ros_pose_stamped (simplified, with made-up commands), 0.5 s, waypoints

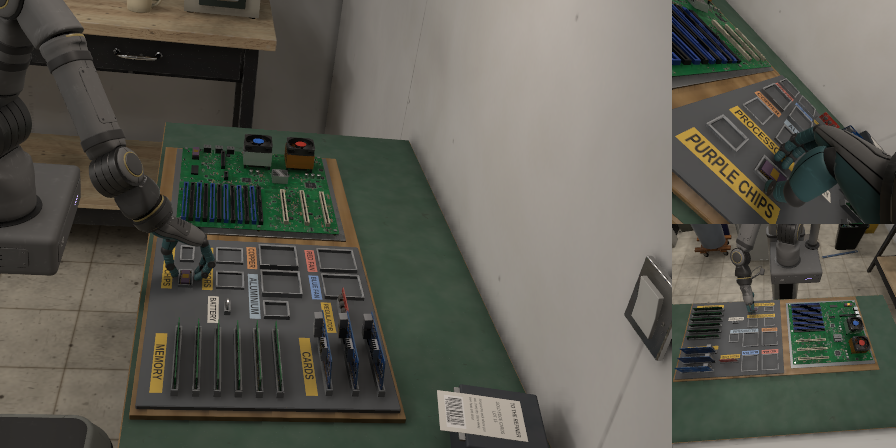R 398 -189 33, 2 3 -100, 100 -1 2, 24, tips 12 21 104, 20 58 105, 5 58 105. Base. Camera 411 -1322 798, 17 85 -49, 98 -12 13
pose: {position: {x: 0.3981, y: -0.1888, z: 0.0332}, orientation: {x: -0.711, y: -0.703, z: -0.019, w: 0.004}}
gripper: {position: 0.0243}
thumb: {thumb_x: 0.0123, thumb_y: 0.0211, thumb_z: 0.1039}
index: {index_x: 0.0204, index_y: 0.0580, index_z: 0.1050}
middle: {middle_x: 0.0053, middle_y: 0.0581, middle_z: 0.1053}
base: {forward: 0.0000, left: 0.0000, turn_left: 0.000}

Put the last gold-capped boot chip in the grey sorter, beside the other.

pose: {position: {x: 0.4242, y: -0.0311, z: 0.0544}, orientation: {x: -0.709, y: -0.705, z: -0.012, w: 0.002}}
gripper: {position: 0.0252}
thumb: {thumb_x: 0.0123, thumb_y: 0.0201, thumb_z: 0.1049}
index: {index_x: 0.0204, index_y: 0.0581, index_z: 0.1050}
middle: {middle_x: 0.0053, middle_y: 0.0590, middle_z: 0.1053}
base: {forward: 0.0000, left: 0.0002, turn_left: 0.000}
